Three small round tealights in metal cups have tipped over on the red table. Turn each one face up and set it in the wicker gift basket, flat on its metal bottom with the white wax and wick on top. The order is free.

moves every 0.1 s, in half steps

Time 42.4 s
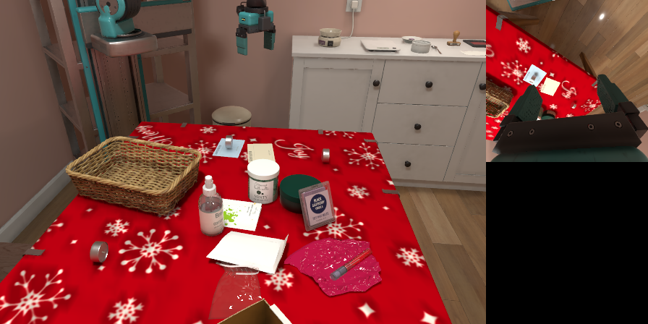C531 R509569533500600500579500561094e454466546

R500500500500500500460
R505506492501510497500
R515516477502526493500
R528528460502544489500
R538536448505558485500
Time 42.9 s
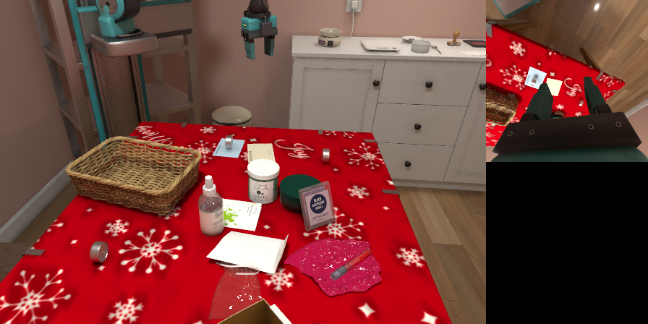C531 R514573527506600501590494542054e456468543

R544546433508572482500
R545550426510578481500
R548550421512582481500
R550552416516584479500
R549552414517584477500
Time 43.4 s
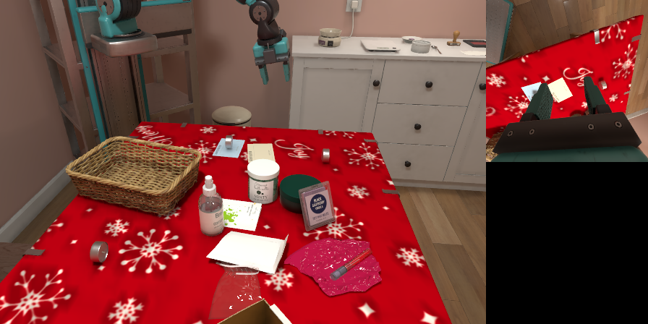C531 R526586507523597502593478471054e463480530

R548550416520582478500
R550550416521582477500
R552552415523582477500
R548550416528578477500
R546550417530576476500
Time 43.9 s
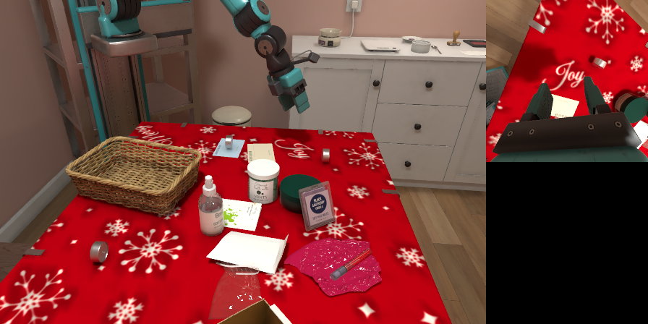C531 R539599485542591498545478413054e468498515

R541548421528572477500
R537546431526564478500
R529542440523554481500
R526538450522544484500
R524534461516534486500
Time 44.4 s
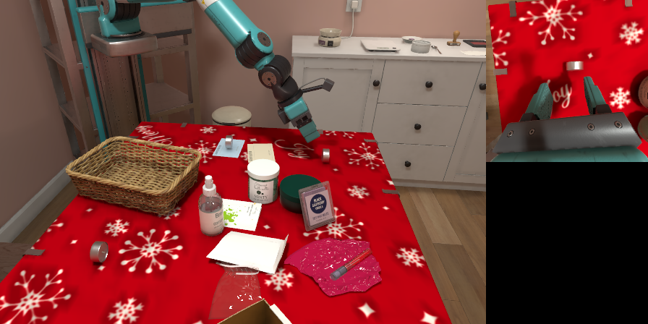C531 R547610469554584493494496400054e470518506

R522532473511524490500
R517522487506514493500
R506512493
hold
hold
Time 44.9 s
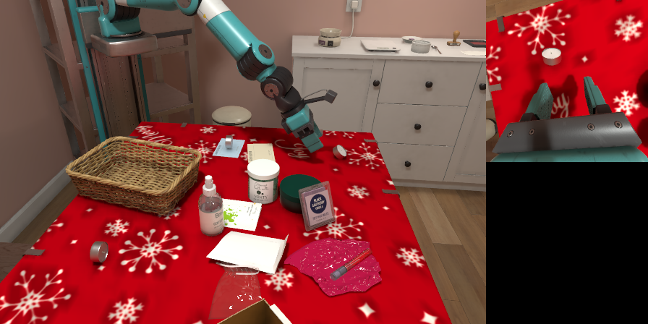C531 R549615466557582491485500401054e470526504

hold
R503500501
R514502508499502492500
R527506516498504484500
R536508523496506478500
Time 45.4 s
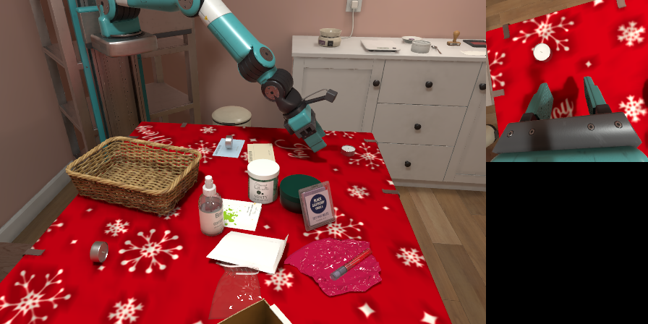C531 R553615468563577490484500401054e471527505

R537508525496508476500
R531508521496506478500
R524504514496504482500
R514502510498502490500
hold
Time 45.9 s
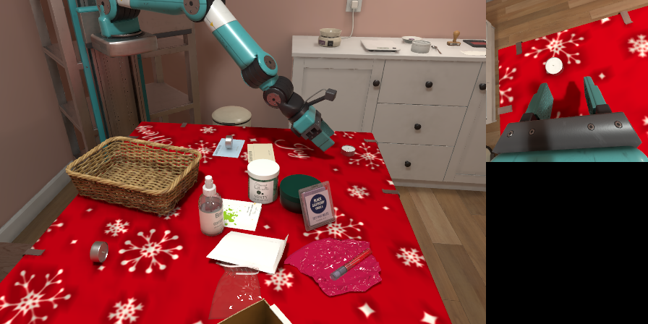C531 R559617473573567485479500402054e474530508

hold
hold
R524508506497500492500
R550514514495500487500
R566524518496500484500
R567522514497500486500
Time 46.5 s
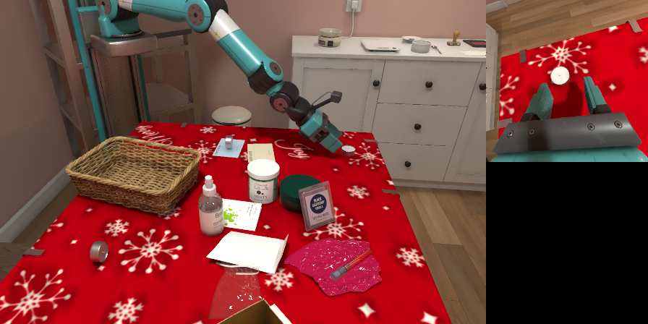C531 R568619475577561484480500402054e476540511

R551524507498500490500
R533516503
R516512498
R509506501
R504504501
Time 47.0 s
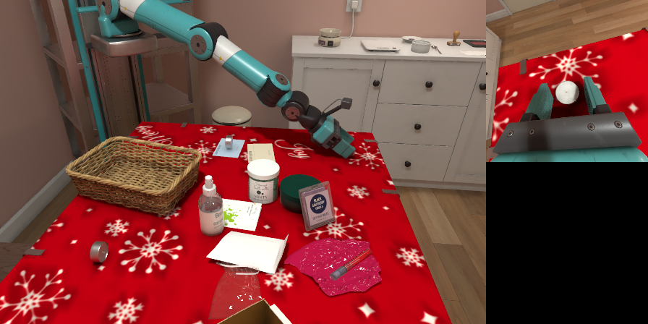C531 R576623476580558483480500402054e475558515

hold
hold
hold
R500500500500500500480
hold
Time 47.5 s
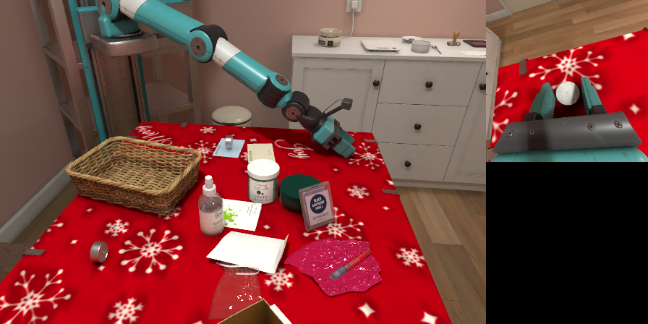C531 R576624476580558483480500402037e475559515

hold
hold
R499496498
R492484490500500500495
R481470477499500503500
R453464460499500504500
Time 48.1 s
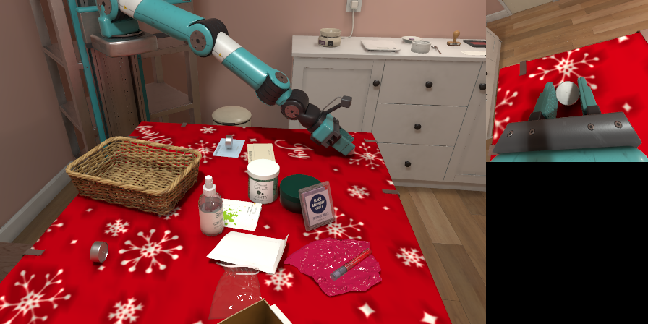C531 R574621474580558483480500402037e475553513

R425468446498500507500
R402470442498500507500
R387472441499502509500
R376472445501502508500
R374474452502502506500
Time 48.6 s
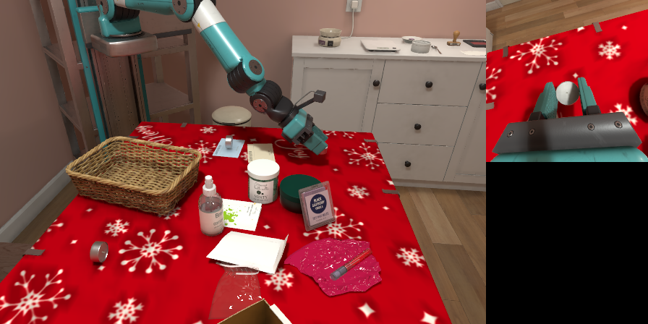C531 R549613459576562481478497402037e466527500

R374470459501502504500
R374468463501502504500
R369464467501504504500
R372466470503504503500
R373464468503504501500
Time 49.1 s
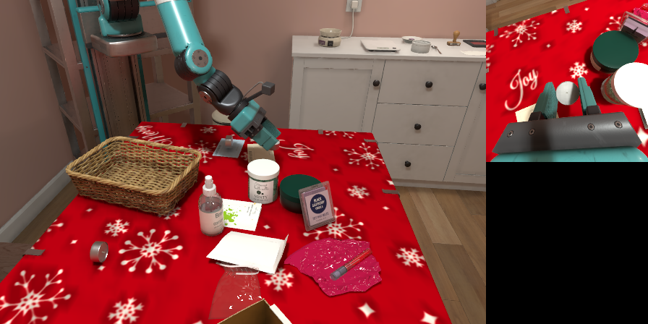C531 R516604450574565480475498403037e448509489

R374466463502504499500
R371472456501506497500
R376480452502506495500
R380488446502506493500
R386494444499506492500
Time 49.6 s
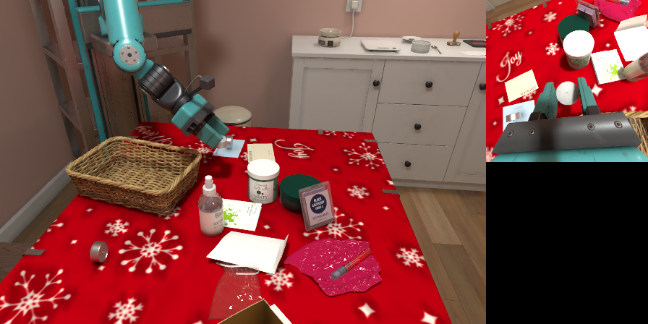C531 R484597439575563477471500404037e425502481

R393502447498506494500
R407506455498506494500
R422512460498506494500
R438516470
R454518479499504498500
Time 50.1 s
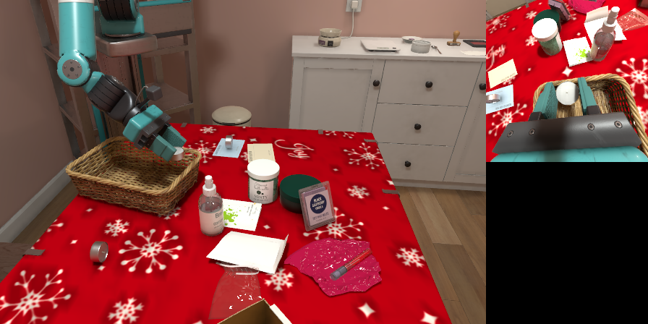C531 R461599428576558473466500406037e407508475

R467520485
R485514493499502498500
hold
hold
hold
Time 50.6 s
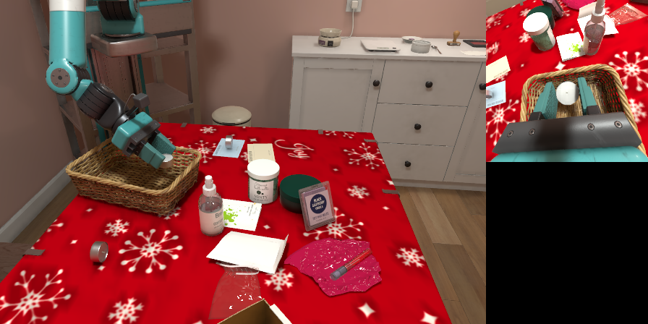C531 R456602426577557471465500406037e403511474

R501520502
R500542500
R500560500
R500564500
R498562501
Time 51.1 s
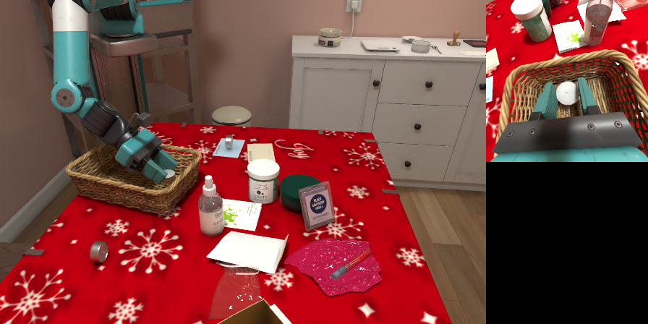C531 R457615426577557471465500406037e403520472

R498550501
R500534500
R501528502
R500514500
hold
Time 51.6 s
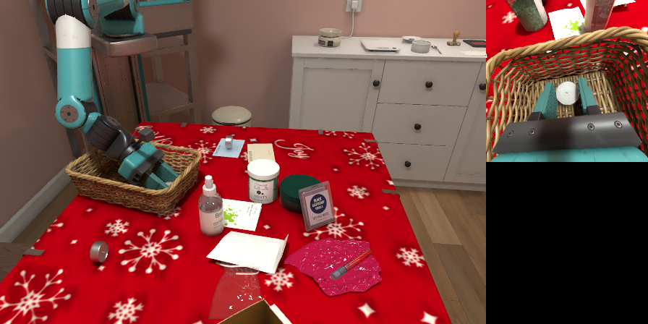C531 R456622426577557471465500406037e403529471

hold
hold
R500502500500500500513
hold
R500500500
hold
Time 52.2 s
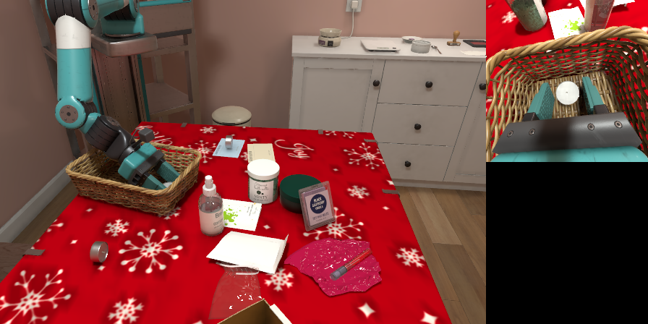C531 R456622426577557471465500406050e403529471

R500488500
R499464503498498501500
R501438508491492505500
R506420521481482511500
R513418536468470516500
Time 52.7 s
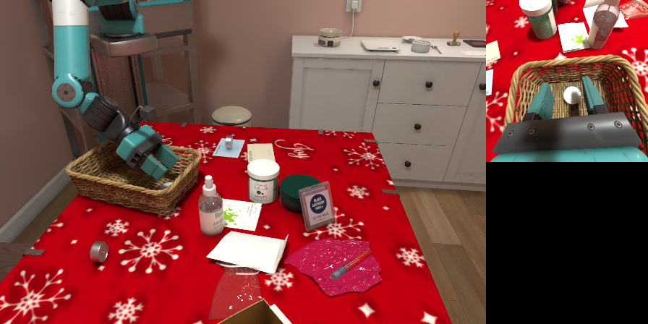C531 R457608429576559472473489404050e403517473

R520428548453456523500
R526442554445446529500
R528452558443442529500
R525464557444444527500
R526474554445442524500
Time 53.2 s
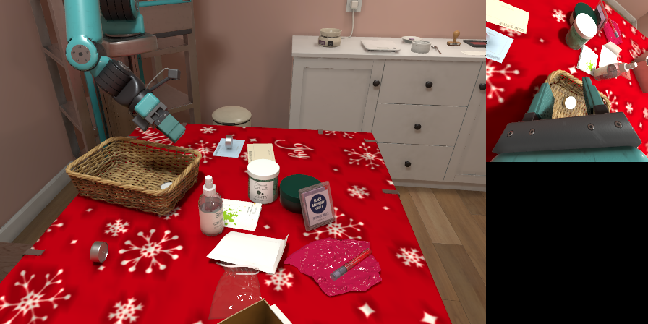C531 R463595443573564477524444421050e409498480

R527480552445440524500
R526488548445440524500
R528496547445438524500
R527504545447438524500
R527510544448438521500
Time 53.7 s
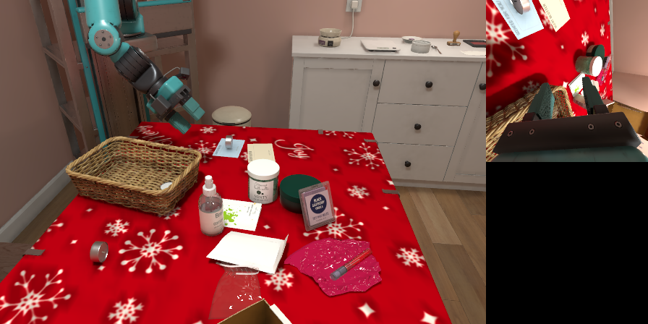C531 R470594455569570484567429480050e417490485

R527516544448436521500
R525520544447436519500
R522524547447434519500
R518528549449436519500
R517532553449434519500
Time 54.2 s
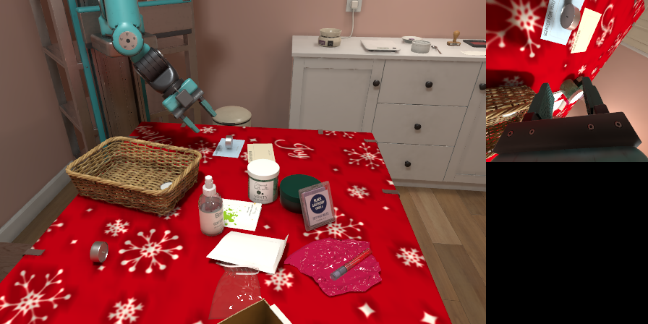C531 R476600467565575489569449551050e426490487

R514534555451434518500
R511536553452434515500
R508534550456438514500
R506532547462444514500
R507530542468452512500
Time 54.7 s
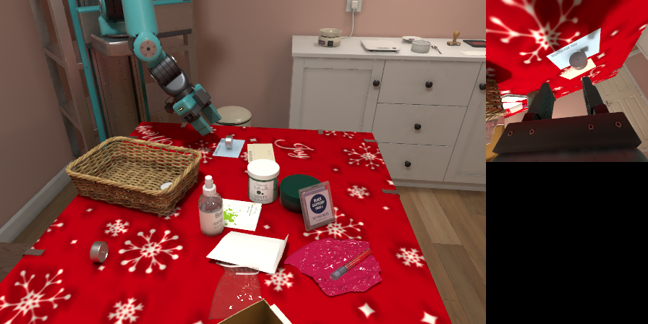C531 R478609480559580493533485593050e434494489

R507530536474458510500
R508528529479466506500
R510528522485476505500
R509524514491486503500
R504510505496494501500
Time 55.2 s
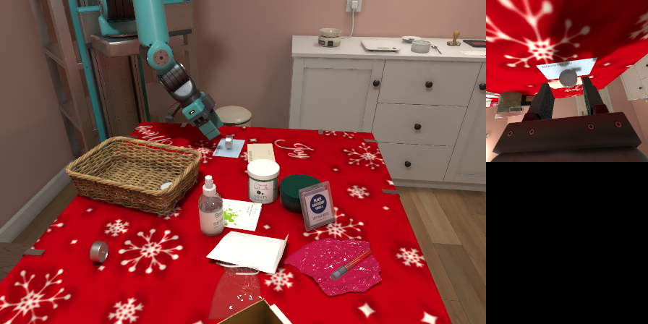C531 R480616486557582494510500599050e441499489

hold
hold
hold
R510514498500502500500
R521528499500504500500
R527536499500504500500
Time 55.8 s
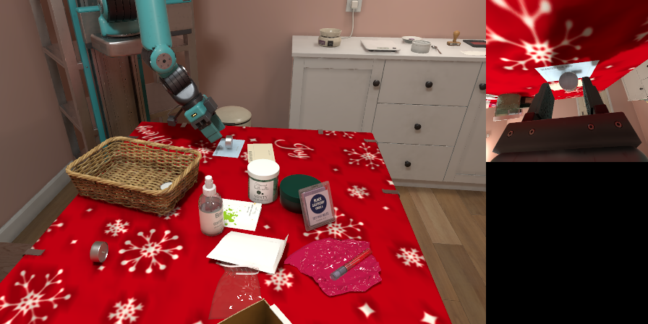C531 R482618486557582494511500599050e443502489

R525530499500504500500
R521526499
R515518499500502500500
R506512500
hold
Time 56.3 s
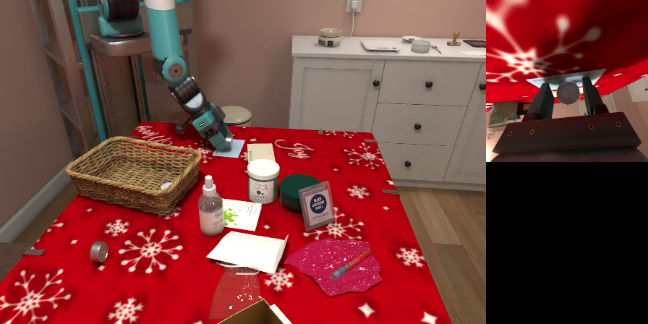C531 R487624486557582492513500599050e448508489

hold
hold
R500500500500500500484
hold
hold
hold
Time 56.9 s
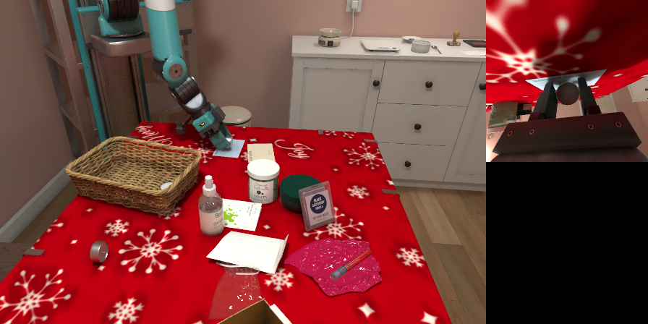C531 R487624486557582492513500599037e448508489

R499486498498498501500
R495464493498496505495
R479444482491488516500
R456436467480476533500
R430434449472468551500
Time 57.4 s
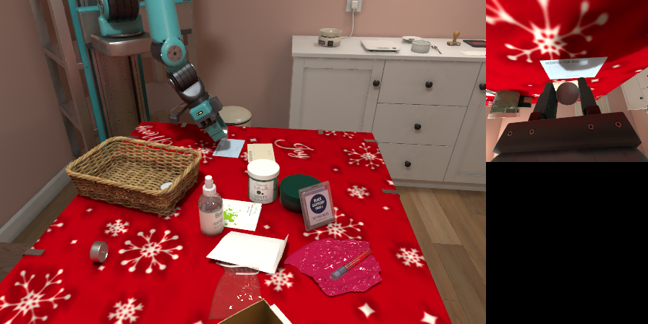C531 R482615482548587491504508600037e445496494

R409434433468466565500
R395440423471472572500
R389440417472478574500
R384444410477486577500
R383452408481494577500
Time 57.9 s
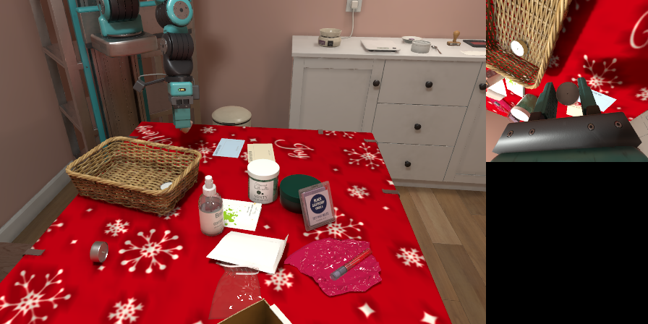C531 R456599463494596474470523593037e443481504

R386466403486502578500
R392480403489508574500
R401496410495514568500
R405506422499522560500
R417518443501526549500
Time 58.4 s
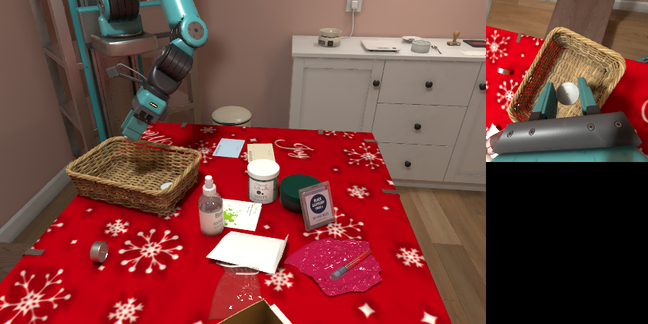C531 R429595440438574472468508594037e448498494

R429526464504526539500
R441532479505522530500
R461532491502516518500
R478526497502510510500
R490514502
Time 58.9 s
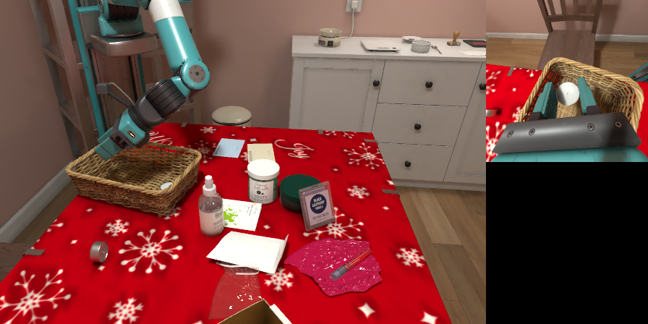C531 R417602434420558487484500599037e449521486

hold
hold
hold
R500520500
R499542498
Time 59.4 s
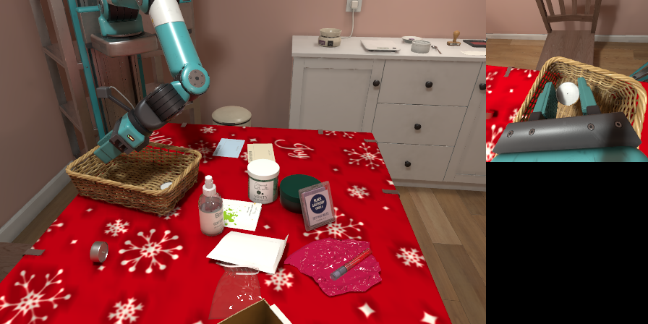C531 R416605434419558487484500599037e449522485

R499560498
R500562500
R501560502
R500550500
R502538499
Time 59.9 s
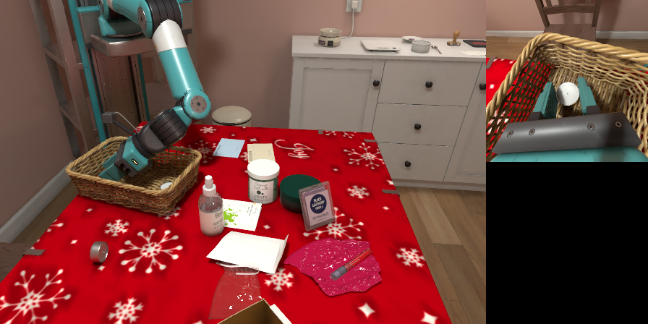C531 R416619434419558487484500599037e449536484

R500526500
R500514500
hold
R500504500500500500500
hold
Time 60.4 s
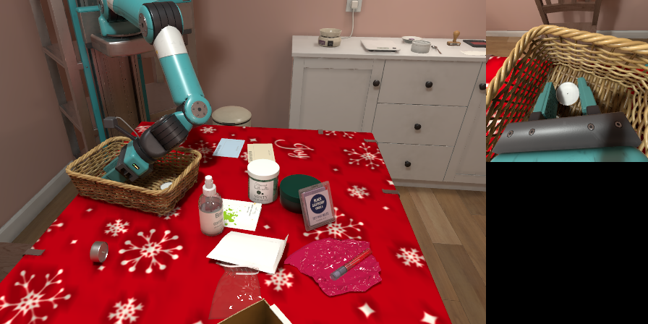C531 R416621434419557487484500599037e449540485

R500500500
hold
hold
hold
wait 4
R500500500500500500513
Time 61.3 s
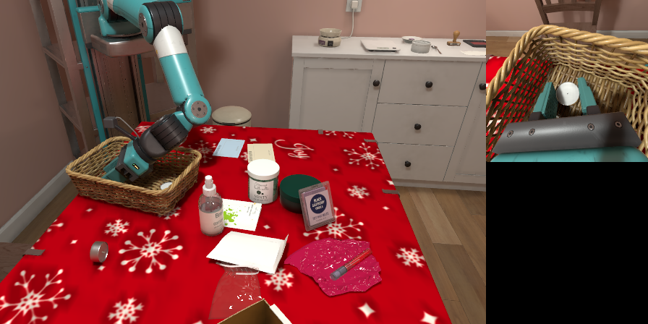C531 R416621434419557487484500599037e449540485

hold
hold
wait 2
R500484500
R502462499
R503430497501498497500
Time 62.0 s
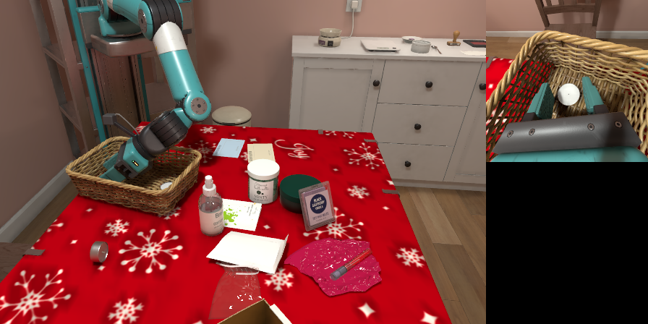C531 R416618434419557487484500599050e449536485

R501406491507492495500
R505398462514476486500
R516410422523454477500
R525438387526436471500
R530464366523424470500
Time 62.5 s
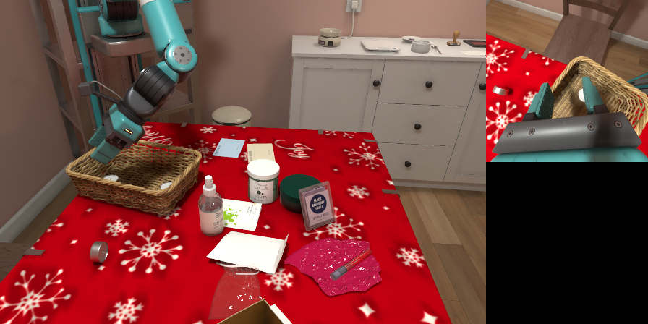C531 R420596420435571474455491589050e442511484

R533498362514418476500
R534524360506416481500
R534542372497422486500
R530548385490428491500
R526548408485438495500
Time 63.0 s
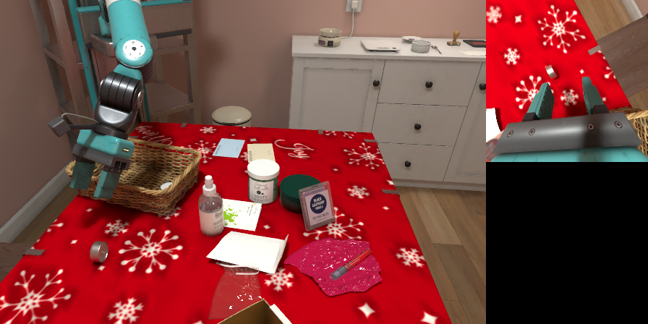C531 R428601386474580446408497539050e429519477

R519552425484448497500
R515548448487464498500
R511546466491476499500
R505532485496488499500
R501516497497496499500
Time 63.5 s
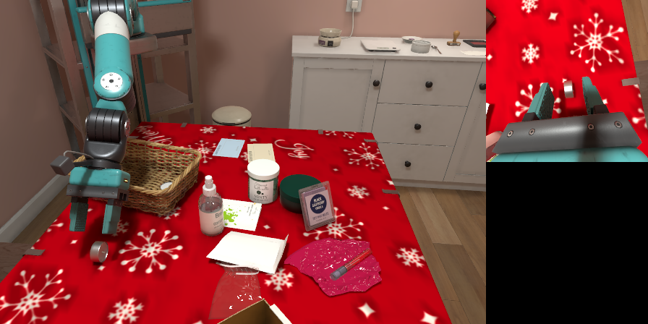C531 R431611374493575434401499510050e423535473

hold
hold
hold
R500502500
R500506500
R500522500500502500500
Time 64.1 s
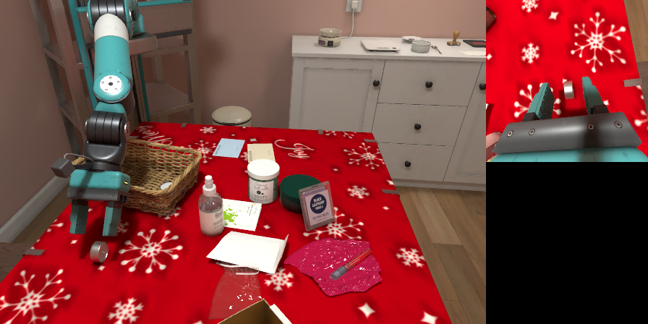C531 R431612374493574434400500510050e423536473

R500536500
R502544499500502500500
R502540499500502500500
R502534499500502500500
R500522500
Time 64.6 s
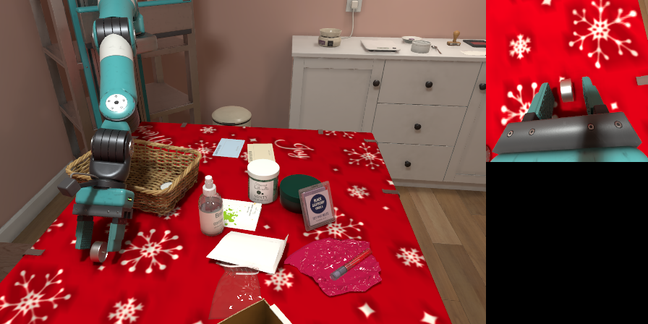C531 R431622374492575434401500512050e423548474

R500512500
hold
hold
R500500500500502500463
hold
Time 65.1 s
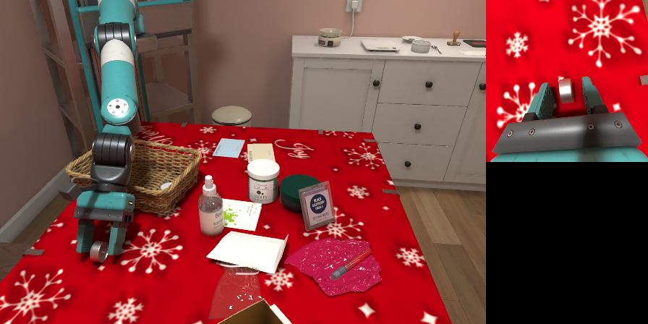C531 R431624374492575434401500512046e423550474

hold
hold
R500498500
R503484503
R505462507501500497494
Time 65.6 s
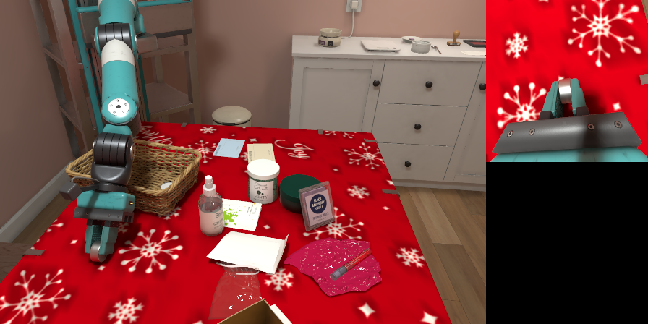C531 R431623374491575434401500513017e423549474

R512440521504504492500
R518428543508508486500
R528424571513512483500
R529426596518516479500
R527438614520518478500
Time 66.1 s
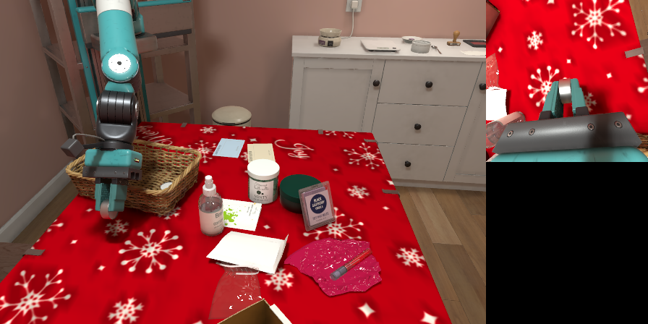C531 R436607385496579439402509519016e426516476

R524446625521520477500
R521458628522520479500
R518464632522522479500
R520474635523524481500
R520484635524524483500
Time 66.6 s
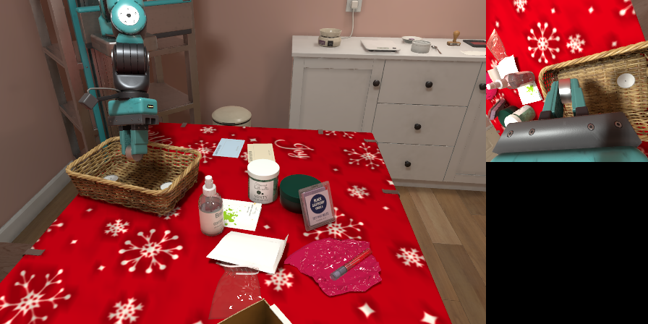C531 R442594421503590456412523542016e427488489

R520496637524526485500
R522508637525528487500
R527524637526530489500
R528538630526530489500
R528552628526532490500
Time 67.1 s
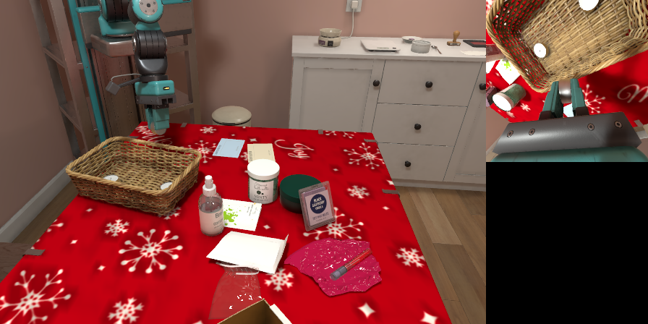C531 R448597456505596474429522567016e432479499

R526560625526532495500
R522564618525532497500
R516562609522530501500
R509558595518526502500
R506552581516522503500
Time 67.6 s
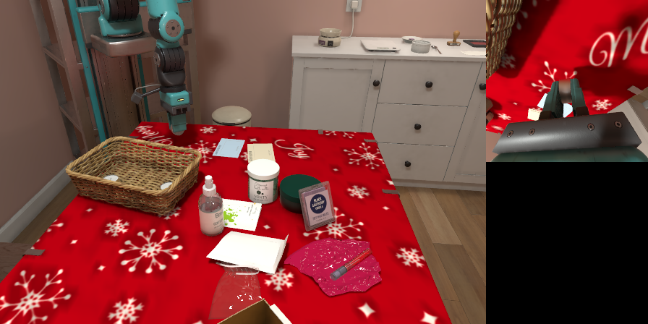C531 R453613485502600493450508587016e444486500

R502546563511518502500
R500540551510514503500
R499534537507510502500
R499526522
R499516509
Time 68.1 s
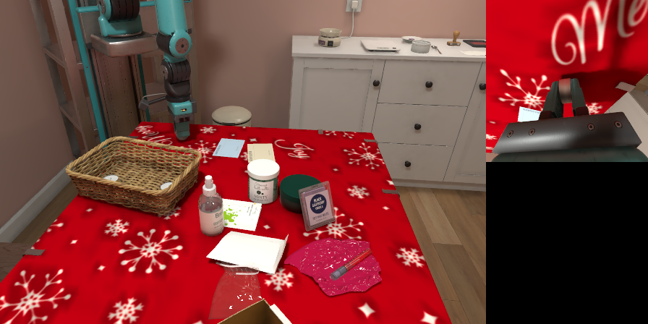C531 R453623497500600500461500592016e452495499

R499508503500500500500
hold
R500500500
R500498500500500500540
R500500500500500500540
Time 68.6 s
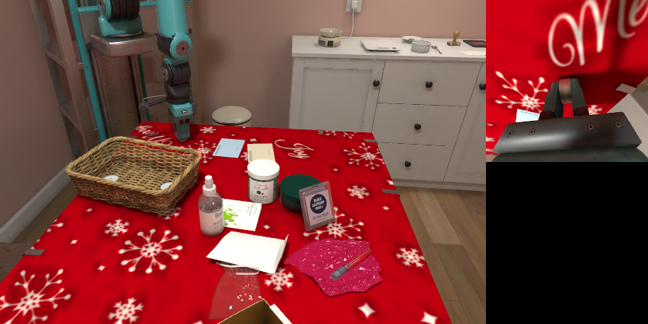C531 R453624498500600500461500592022e452496499

R500500500500500500540
hold
hold
R500496500504492501500
R500492500510478505500
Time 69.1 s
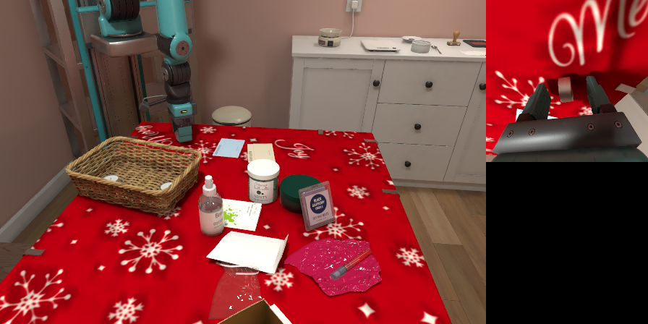C531 R453624498500600501459499591062e452496498

R499488498519462506500
R497486499525448506500
R497488497533438503500
R499490498538430499500
R501494497542426493500
